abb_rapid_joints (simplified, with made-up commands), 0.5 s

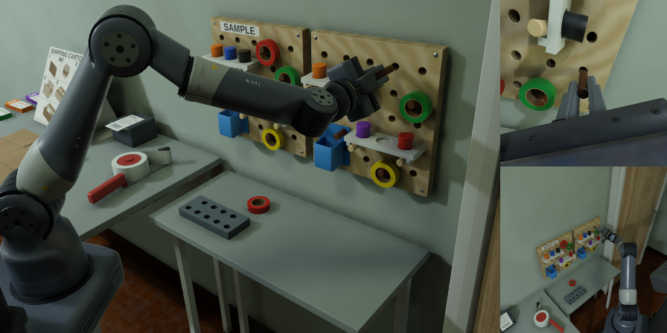R joints 75 44 68 -68 -48 118, 389 -633 441, 85 -53 0, 27 44 86, 15. Torso joints 501. Camera -618 -588 793, 85 20 -48, 19 -98 -8
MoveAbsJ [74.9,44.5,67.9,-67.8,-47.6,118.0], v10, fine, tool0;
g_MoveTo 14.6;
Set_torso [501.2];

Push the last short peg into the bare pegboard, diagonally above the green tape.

MoveAbsJ [73.4,47.4,62.7,-69.1,-45.9,121.1], v50, fine, tool0;
g_MoveTo 0.1;
